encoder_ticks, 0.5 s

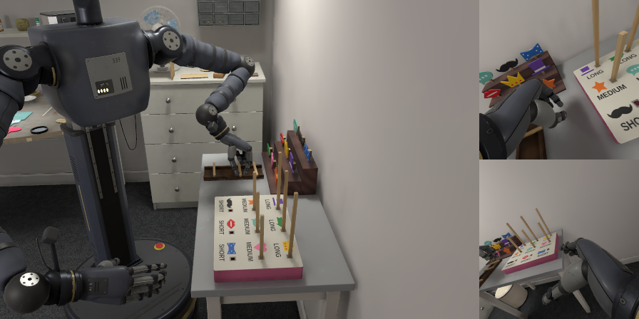R joints 42 45 -55 59 141 -65 -33, 545 -212 125, -39 80 -46, 88 47 8, 96, tips 15 -12 123, 21 106 124, 4 106 125, -13 107 122, -28 104 102. L joints 26 70 -74 138 3 -88 130, 357 294 90, 18 -14 -97, -65 -76 -1, 2, tips 15 -35 125, 16 -60 126, 7 -44 74, -10 -40 66, -21 -39 60. Torso joints 676. Base. Camera 1164 -497 719, -64 62 -46, 70 71 -1
2521,2555,1426,2715,3647,1311,1669,96,15,-12,123,21,106,124,4,106,125,-13,107,122,-28,104,102,2341,2844,1205,3619,2088,1046,3531,2,15,-35,125,16,-60,126,7,-44,74,-10,-40,66,-21,-39,60,676,0,0,2048

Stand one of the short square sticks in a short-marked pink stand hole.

2521,2555,1426,2715,3647,1311,1669,96,15,-12,123,21,106,124,4,106,125,-13,107,122,-28,104,102,2331,2857,1181,3608,2169,921,3403,3,15,-34,125,15,-60,126,7,-44,74,-10,-40,66,-21,-39,60,676,0,0,2048
